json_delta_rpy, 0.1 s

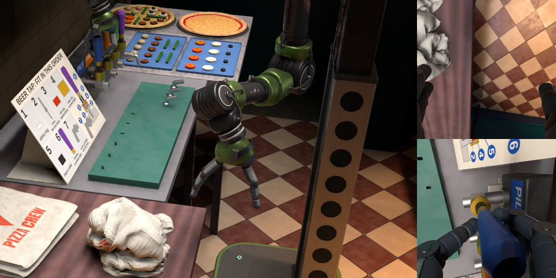R 696 -172 200, 18 0 -98, 98 0 18, 15, tips 0 -16 145, 12 17 147, -12 16 147. L 183 516 167, 10 17 -98, -100 -1 -10, 126, tips 0 75 145, 12 -74 147, -12 -74 147. Base. Camera 107 1697 994, 9 -86 -50, -99 -14 6

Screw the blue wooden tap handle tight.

{"right": {"position": {"x": 0.1, "y": 0.4, "z": -0.1}, "rotation": {"roll": -0.1, "pitch": -0.1, "yaw": -11.6}, "grip": 0.00}}
